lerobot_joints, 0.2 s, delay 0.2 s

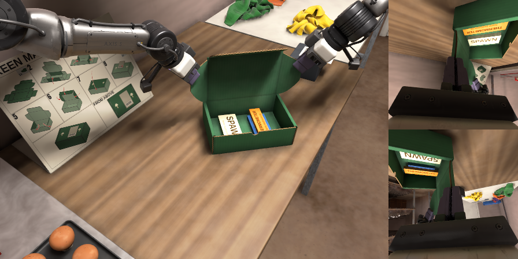R joints 30 41 -117 118 14 -35 -4, 71 -80 986, -18 54 -82, -95 -32 -1, 2. L joints 48 56 -124 113 71 -29 -77, 136 225 988, -38 -43 -82, 74 -67 1, 2. Torso joints 675. Base. Camera 757 -327 1476, -68 25 -69, 36 93 -1
{"right_j1.pos": 30.0, "right_j2.pos": 41.3, "right_j3.pos": -116.7, "right_j4.pos": 118.5, "right_j5.pos": 13.6, "right_j6.pos": -35.5, "right_j7.pos": -4.0, "right_grip.pos": 2, "left_j1.pos": 47.7, "left_j2.pos": 55.6, "left_j3.pos": -123.7, "left_j4.pos": 113.2, "left_j5.pos": 70.7, "left_j6.pos": -28.7, "left_j7.pos": -76.9, "left_grip.pos": 2, "t1.pos": 675.3, "forward.pos": 0.0, "left.pos": 0.0, "turn_left.pos": 0.0}

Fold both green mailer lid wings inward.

{"right_j1.pos": 51.3, "right_j2.pos": 25.7, "right_j3.pos": -133.3, "right_j4.pos": 113.8, "right_j5.pos": 44.4, "right_j6.pos": -32.1, "right_j7.pos": -32.3, "right_grip.pos": 0, "left_j1.pos": 52.5, "left_j2.pos": 44.2, "left_j3.pos": -124.3, "left_j4.pos": 110.4, "left_j5.pos": 75.9, "left_j6.pos": -46.9, "left_j7.pos": -95.4, "left_grip.pos": 0, "t1.pos": 675.2, "forward.pos": 0.0, "left.pos": 0.0, "turn_left.pos": 0.0}
